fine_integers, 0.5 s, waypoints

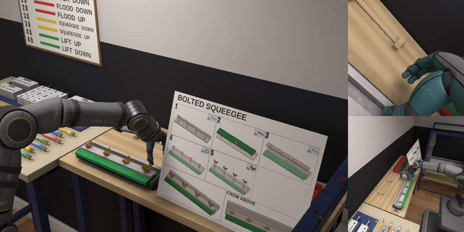R 581 -62 62, 0 0 -100, 100 0 0, 52, tips 15 8 104, 17 72 106, 4 73 105. Base. Camera -308 -802 784, 71 54 -45, 60 -80 -2
58079,-6214,6178,22162,22262,15,5192,1524,797,10427,1734,7245,10553,383,7253,10502,0,0,0

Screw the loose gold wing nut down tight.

55218,-7113,6141,22268,22110,17,5221,1060,736,10421,1729,7266,10552,388,7274,10504,-55,27,-1
